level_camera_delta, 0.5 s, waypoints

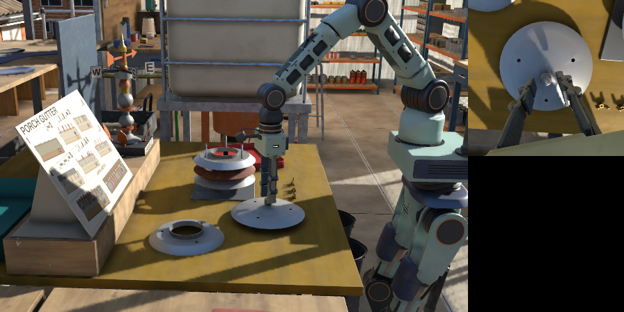R 103 586 1451, 0 100 -1, -29 1 96, 42. Base. Camera 1548, 0 31 95, 100 -1 0

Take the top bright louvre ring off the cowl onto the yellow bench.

R468411556500533500541 B500500500
